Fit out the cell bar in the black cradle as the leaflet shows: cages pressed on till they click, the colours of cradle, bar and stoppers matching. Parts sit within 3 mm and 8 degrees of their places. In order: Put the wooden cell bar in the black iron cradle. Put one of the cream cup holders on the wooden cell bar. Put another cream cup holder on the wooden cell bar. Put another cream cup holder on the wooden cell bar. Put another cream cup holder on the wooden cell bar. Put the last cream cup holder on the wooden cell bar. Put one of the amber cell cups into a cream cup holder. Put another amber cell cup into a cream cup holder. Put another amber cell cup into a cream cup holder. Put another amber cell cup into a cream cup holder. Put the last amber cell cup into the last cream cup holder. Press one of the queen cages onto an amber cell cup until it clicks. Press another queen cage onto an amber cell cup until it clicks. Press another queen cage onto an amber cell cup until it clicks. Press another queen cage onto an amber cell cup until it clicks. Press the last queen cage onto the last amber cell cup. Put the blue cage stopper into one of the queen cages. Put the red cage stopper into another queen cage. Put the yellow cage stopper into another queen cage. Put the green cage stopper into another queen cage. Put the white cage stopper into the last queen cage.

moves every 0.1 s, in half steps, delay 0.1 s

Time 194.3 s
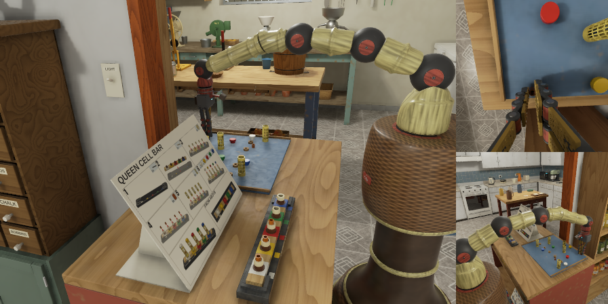C525 R475642608501600499470500405010e568541571

R505460493502500502497
R508442487
R511440478
R513442466
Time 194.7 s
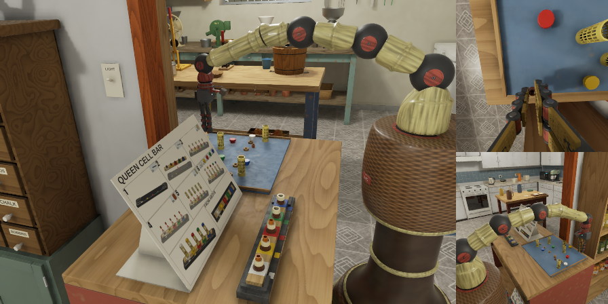C525 R476632606500600500470500405010e570533569

R515448455
R520454446
R525462438
R527466427
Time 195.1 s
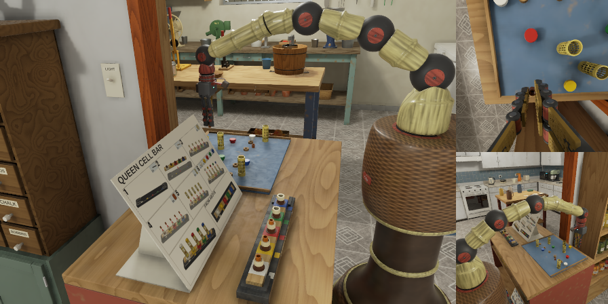C525 R479625596499600500470500405010e574521563

R530472419
R533476408
R535482398
R538484391
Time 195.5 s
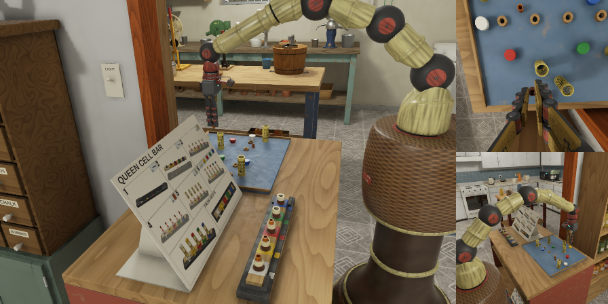C525 R485621579500600501470500405010e579508554

R540486389
R540486389
R540486389
R538486389
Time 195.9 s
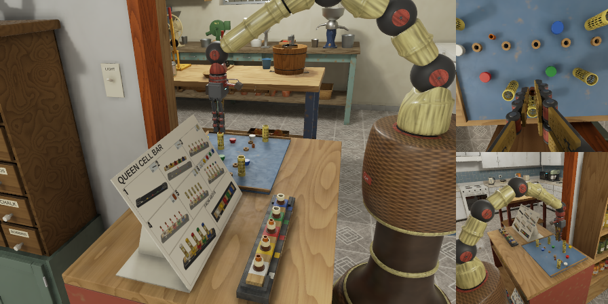C525 R493619557500600501470501405010e585499543

R538486389
R540488389498500498500
R540488389
R540488391
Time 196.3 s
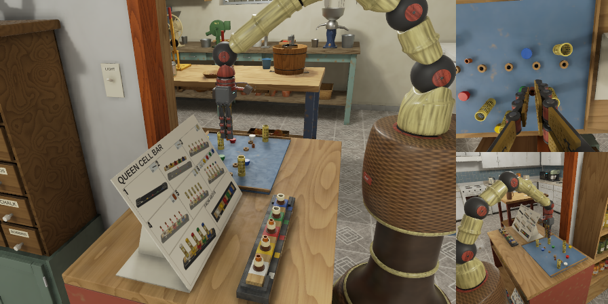C525 R500617534500600501470501405010e590492532

R538488391
R538486391
R538486391
R538488393
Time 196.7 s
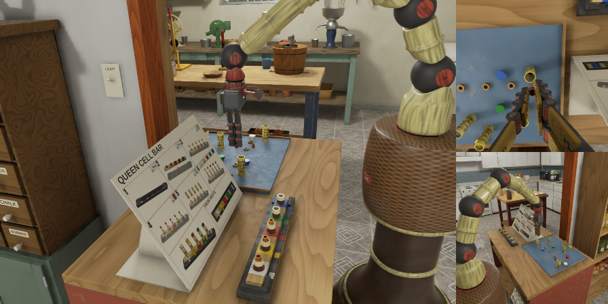C525 R508615512500600501470501405010e596488522

R538488393
R538488393
R538488393
R540488393
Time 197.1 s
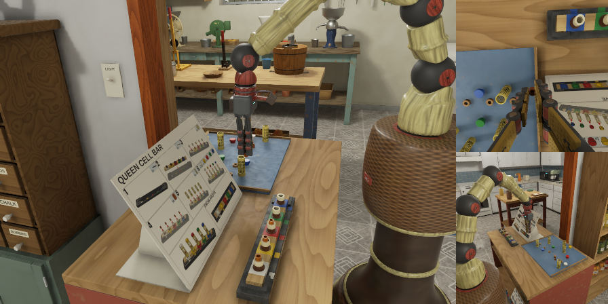C525 R516613487500600501470501405010e600486512

R538486393
R538488393
R537490395
R535496400
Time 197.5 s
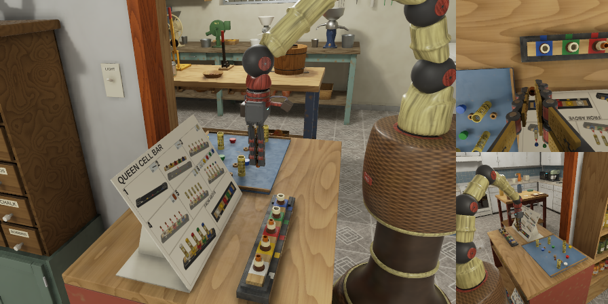C525 R523612468500600501470501405010e604485503

R534500404
R530508417
R526514431
R522522446
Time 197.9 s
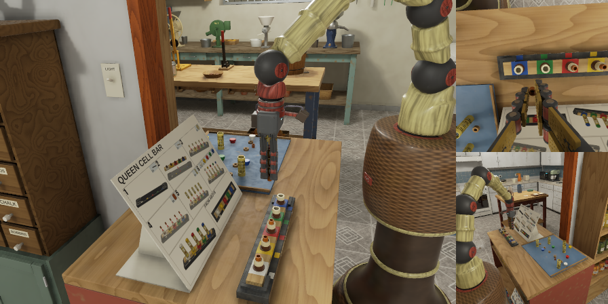C525 R528614451500600501470501405010e606487494

R518528459
R514536472
R507538483
R505532493
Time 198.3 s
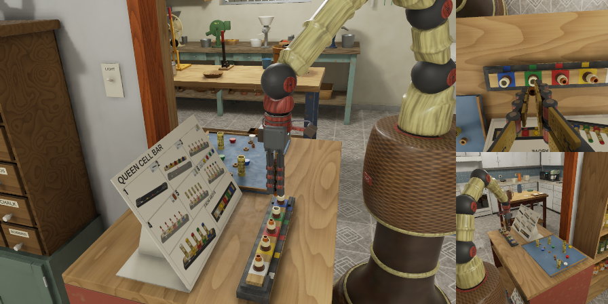C525 R531621444500600501470501405010e604491490

R502522500
Re484508488
R505500503500500500500
R502496502
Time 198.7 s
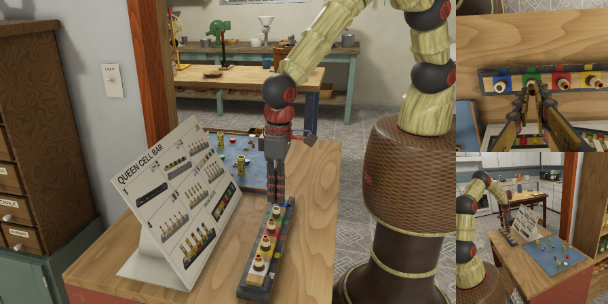C525 R531624443501600501470501405010e603492489

hold
hold
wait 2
R501496506
R501496508
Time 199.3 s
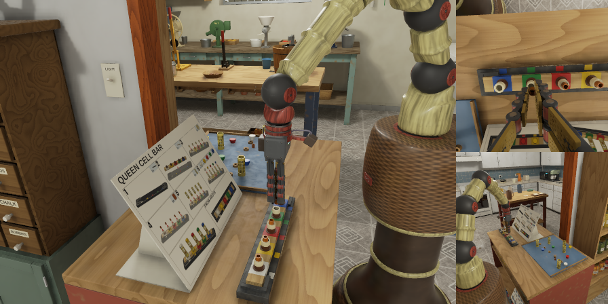C525 R531625443501600501470501405010e603492489

hold
hold
hold
R502504502
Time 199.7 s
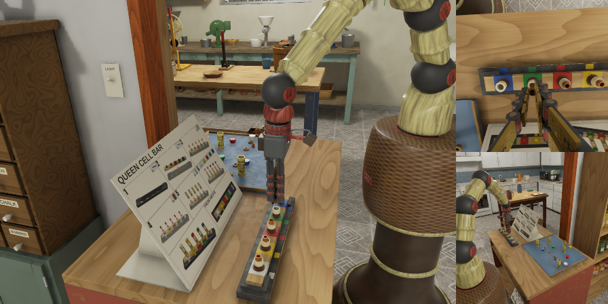C525 R531625444501600501470501405010e603492489

R504512501
R504516501
R502514502
R500512502
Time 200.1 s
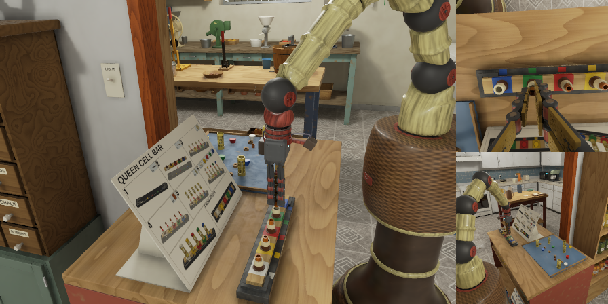C525 R531628444501600501470501405010e601494488

R502510502
R502508502
R502506502
hold
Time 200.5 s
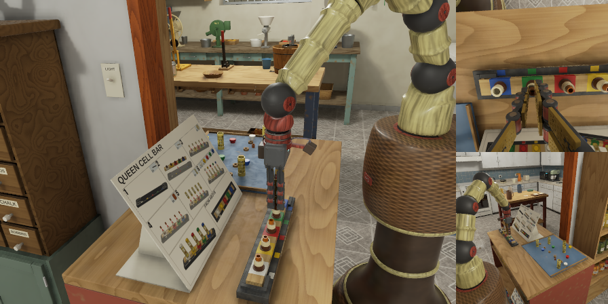C525 R531631444501600501470501405010e601495488

hold
R503498504
hold
hold
R502498502500500500508
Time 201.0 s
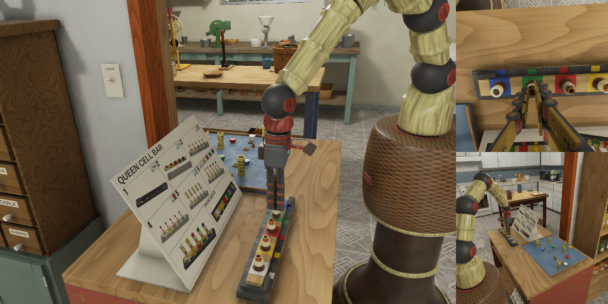C525 R531631444500600500470501405010e601495488

hold
R502498502500498500500
hold
hold
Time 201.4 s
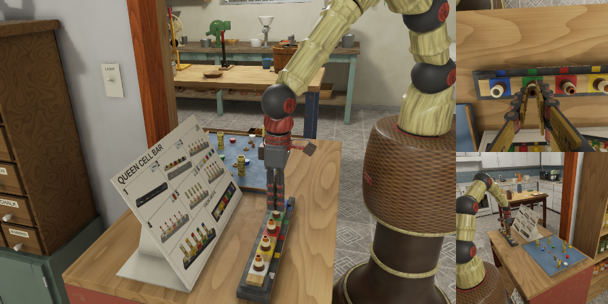C525 R531631444501600501470501404018e600495488

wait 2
R502492502
R501476506
R501458510
R500450526
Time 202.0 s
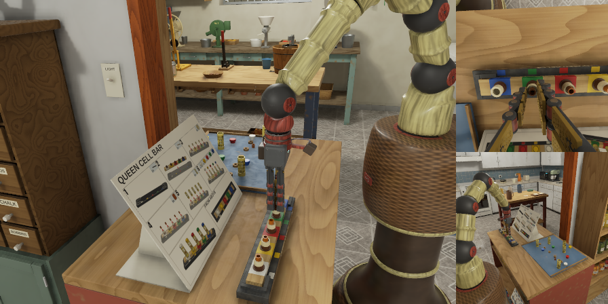C525 R531629444500600501470501404018e602493489

R501456546
R498470569500498500500
R497482585500492500506
R497492602500484500500
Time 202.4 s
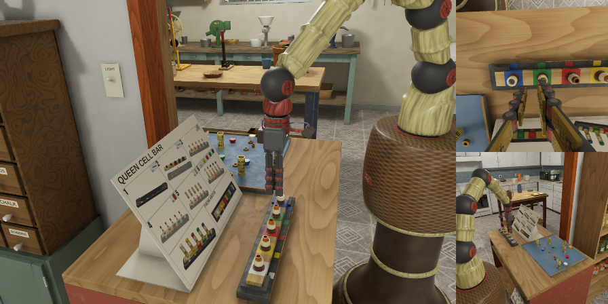C525 R530621454500600500471500404018e604488496

R497498612500478500500
R496502618500476500500
R496504620502474500500
R496502622502472500500
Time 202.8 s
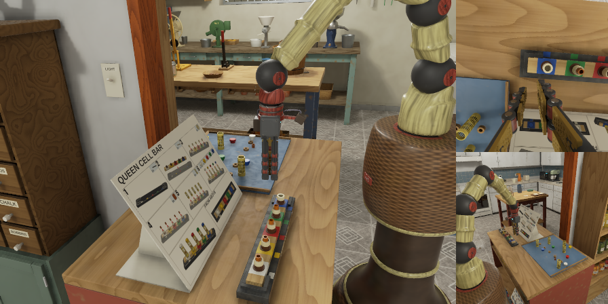C525 R529622476500600499486499401024e605485507

R496502622502472500500
R496502622502474500500
R496504622502474500500
R496502620502472500500
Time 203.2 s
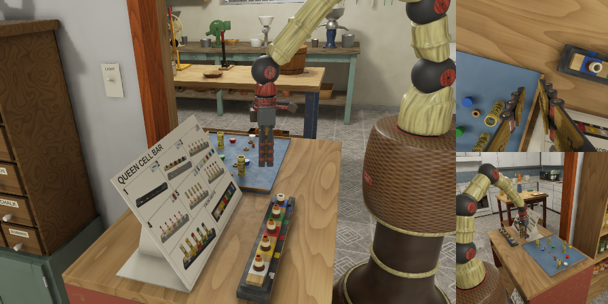C525 R528623500501600499505499400024e604483518

R496502620502472500500
R496504622502472502500
R494504622502474502500
R496502622502474500500
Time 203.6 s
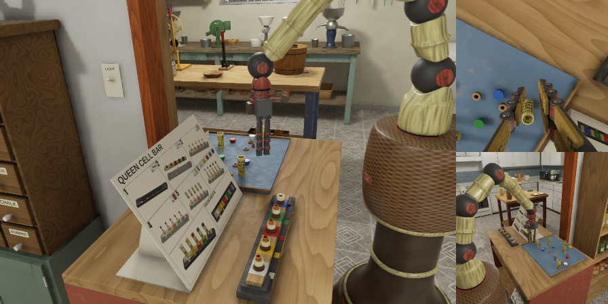C525 R526624524500600499524499403024e603483529

R496502620502472500500
R496504622500472500500
R494504620500474502500
R494506620502478502500
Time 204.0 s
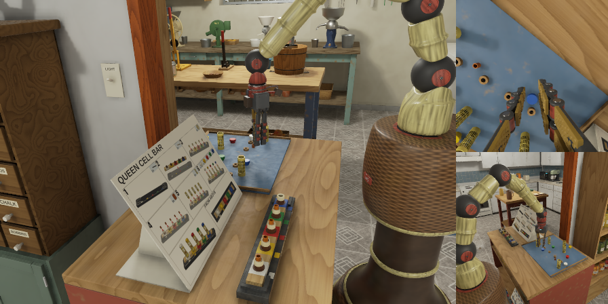C525 R525626551501600499544498410024e602485540

R495510616502484502500
R497518602502492500500
R498526581502496500500
R498532555
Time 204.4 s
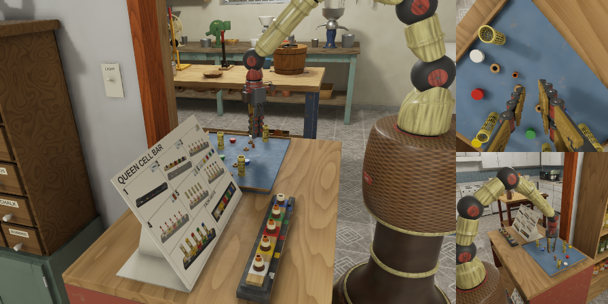C525 R524629570501600499551498414024e599490551

R499536533
R500532514
R502522502
R504510497
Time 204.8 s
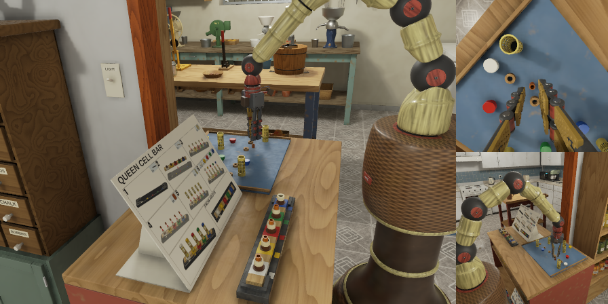C525 R523636577501600499551499414024e595494554

hold
hold
hold
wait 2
R501496494
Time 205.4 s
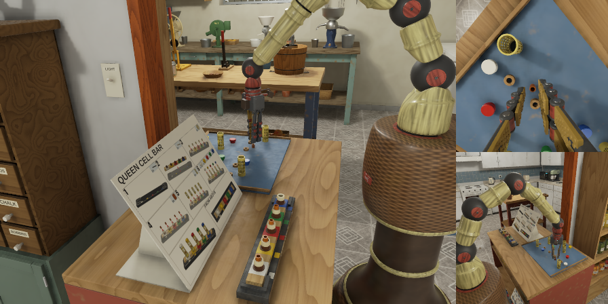C525 R524637577501600500551499414024e595494554

hold
hold
hold
R502512500
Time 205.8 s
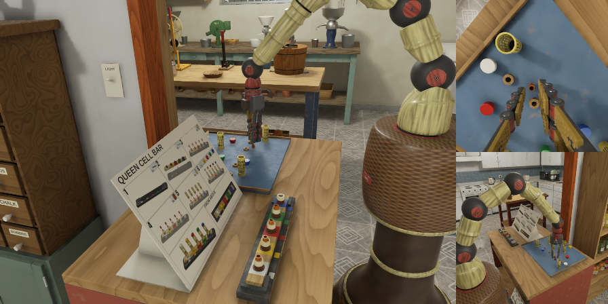C525 R523637576501600500551499414024e595494553

R502526500500502502500
R502528500
R500516500500502500484
R502506498500500500500
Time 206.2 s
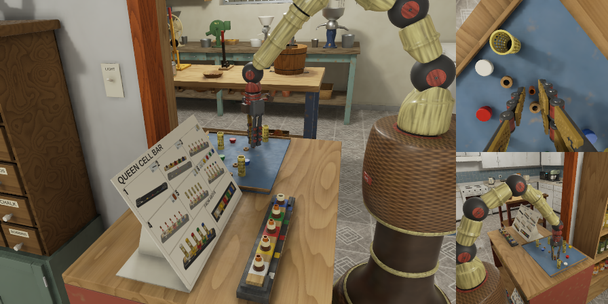C525 R523642576500600500550500413024e593497554

hold
hold
hold
Re488498500
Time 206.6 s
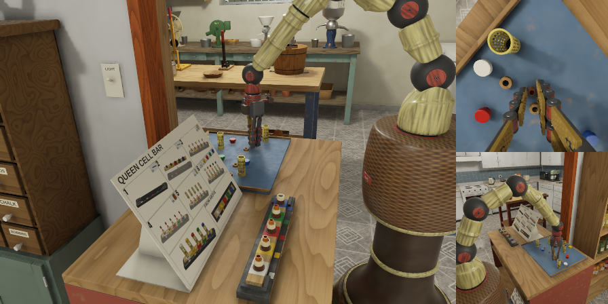C525 R523642576500600500550500414010e593497554

hold
hold
R502496500500498500497
R502496500500498500497
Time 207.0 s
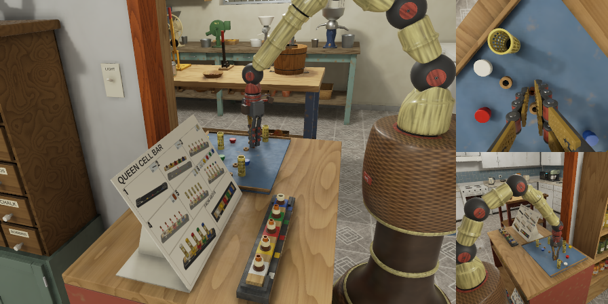C525 R523642576500600500551500414010e593497554

R502494500500500500497
R504480497502502500497
R503462493502500500497
R502446486500500502497
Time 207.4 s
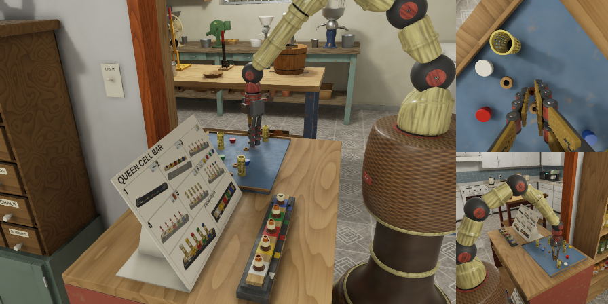C525 R523639576500600500551500414010e594495554

R505442479500500500497
R505444469
R506452459500502500500
R506458445500506500500
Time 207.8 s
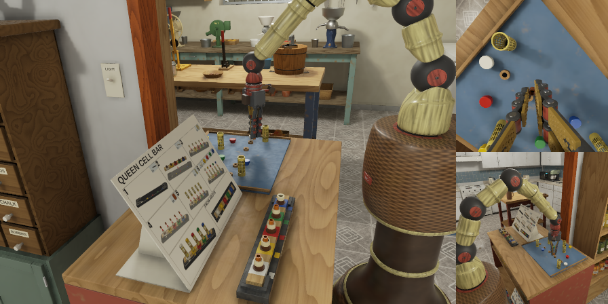C525 R524629570500600500550500414010e599489549

R510464434500510500500
R510468422500514500500
R509474416498518500500
R512482403498524498500
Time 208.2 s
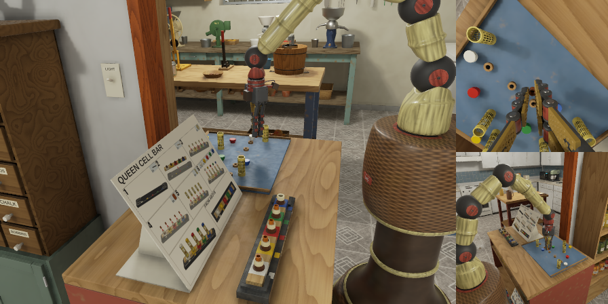C525 R526623556500600501542501409010e603484542

R512486395498528500500
R513492389500528500500
R513490387500528500500
R515492386498530498500
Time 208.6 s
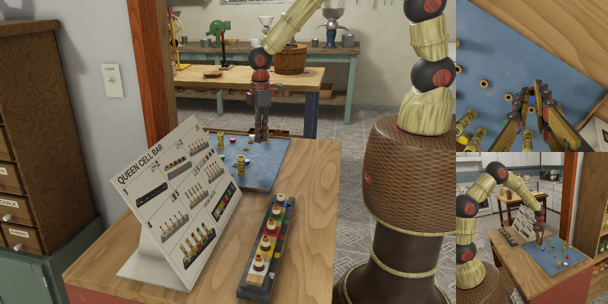C525 R528621534500600501524501403010e606481531

R515492386498530500500
R513492389498530500500
R513492387498528500500
R513492387496530499500
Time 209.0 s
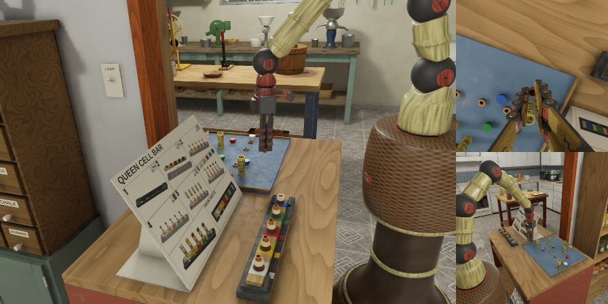C525 R531620508500600501501501400010e608480521

R513492389498530500500
R514492391498530500500
R513492389498528500500
R513492389496528501500
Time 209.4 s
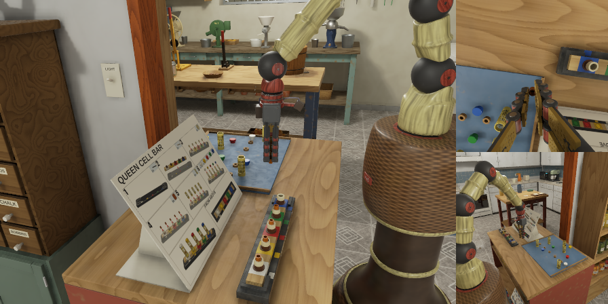C525 R533619488500600501483501402010e609481511

R513492389498524500500
R512496393498518500500
R511502401
R509512426
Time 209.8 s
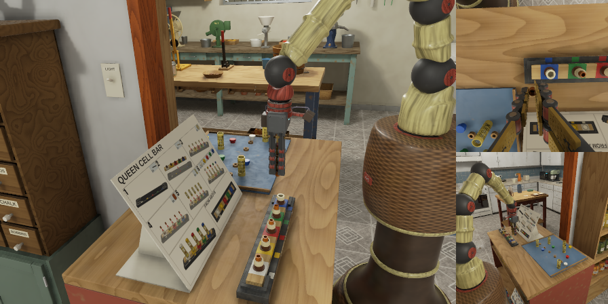C525 R535619466500600501470501405010e609483501

R509520452
R505522479
R503518495
R502508502498502500500
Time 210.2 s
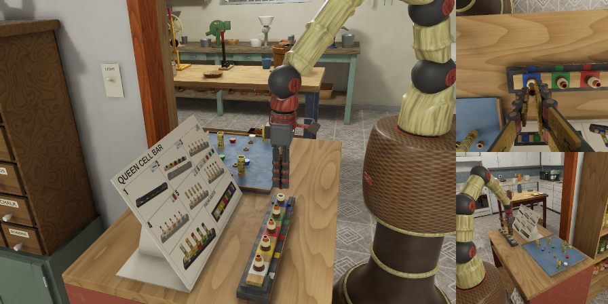C525 R536624459500600501470501405010e607486497

hold
R502496502498500500500
hold
hold
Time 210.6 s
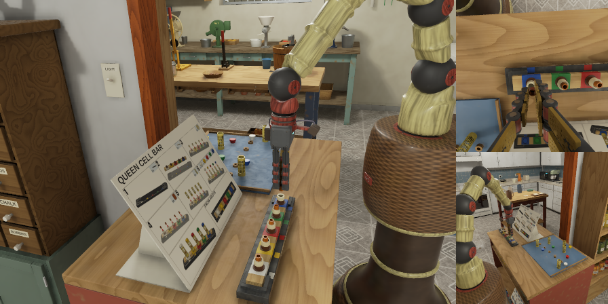C525 R536624459500600500470500405010e607486497

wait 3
R501496506
hold
R503496506
hold
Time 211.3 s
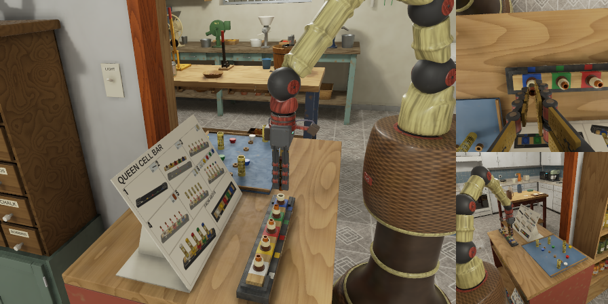C525 R536624460500600500470500405010e607486498

hold
hold
R500504502
R501512504
R503518504
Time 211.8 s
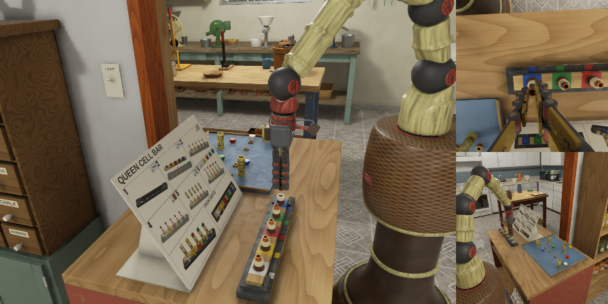C525 R536625460500600500470500405010e606487497

R502516502
R502514502
R502510502
R503508504
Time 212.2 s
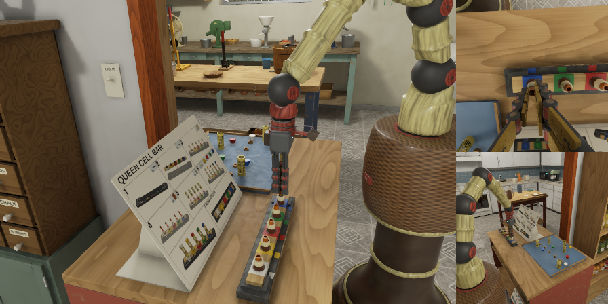C525 R536629460500600500470500405010e605489497

R502508502
hold
hold
hold
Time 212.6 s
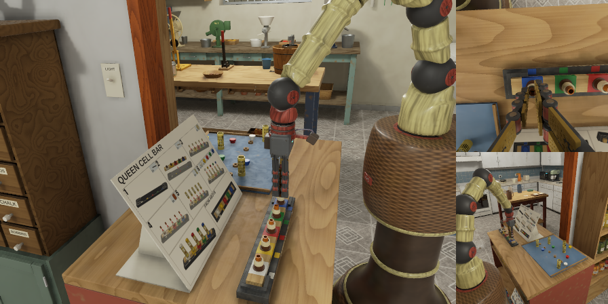C525 R536631460500600500470500405010e604489496

R502496502500500500508
hold
hold
hold
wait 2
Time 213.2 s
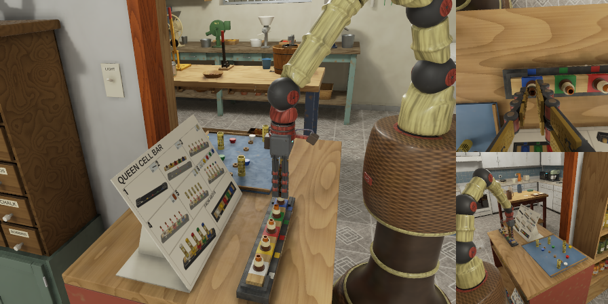C525 R536631460500600500470500405018e604489496

hold
R501494504
R501480506
R498464512
R489456532
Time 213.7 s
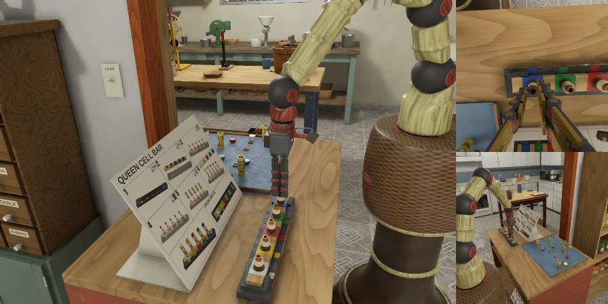C525 R536627461500600500470500405018e605488497

R480464554
R467472576
R461480589500500500521
R456484598
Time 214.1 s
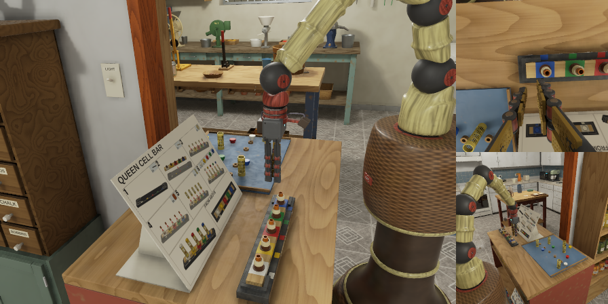C525 R530622474500600500470500405018e605485505

R458486599
R459486601
R459486601
R456484600
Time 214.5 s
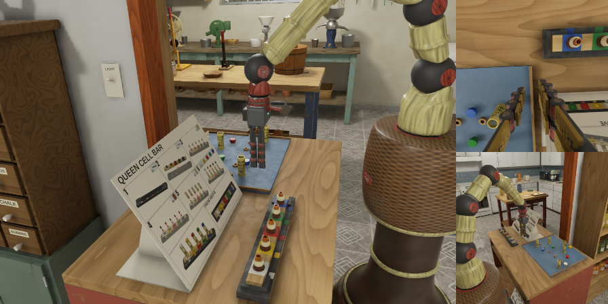C525 R519620496500600499470500405037e601485514

R456486600
R460490595
R465498586
R473508565
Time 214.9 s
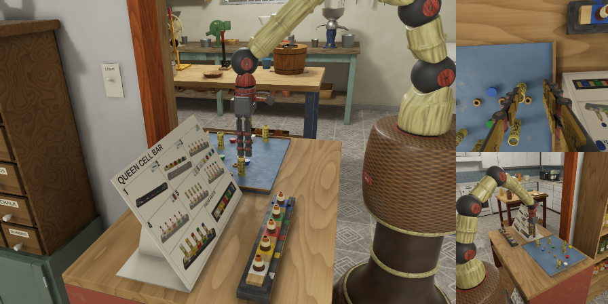C525 R512619512501600499470500405039e597487522

R484518541
R495522519
R499516506
R502508502
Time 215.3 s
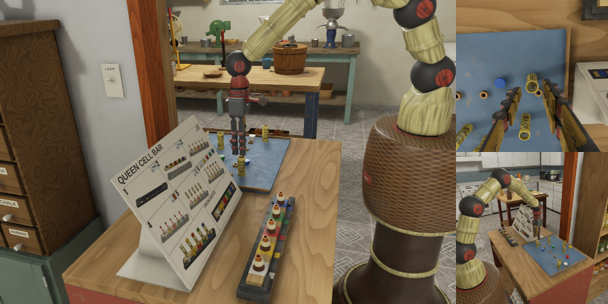C525 R509623518501600500470500405039e594490525

hold
hold
R502516502
R502536502
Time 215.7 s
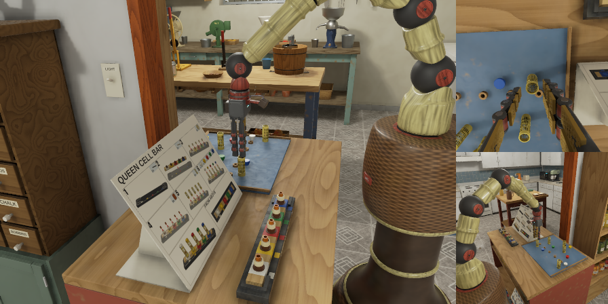C525 R509624518500600500470500405039e593491524

R502548502
R500542502
R502532502
R504520501500500500476
